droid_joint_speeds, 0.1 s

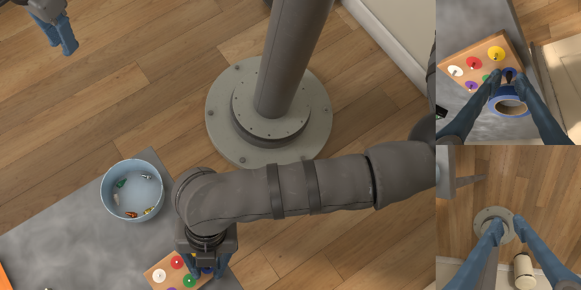R joints 89 49 -84 104 -129 117 16, 520 -245 197, 0 0 -100, -1 -100 0, 17. L joints 78 26 -93 74 -146 93 -118, 681 201 39, 28 20 -94, -60 80 0, 23. Camera 697 232 859, -26 -19 -95, -59 81 1

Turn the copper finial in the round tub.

[-0.10, -0.19, 0.08, -0.20, 0.00, -0.01, 0.34, 0.87, 0.19, 0.06, -0.01, 0.14, 0.07, 0.18, -0.07, 0.81]
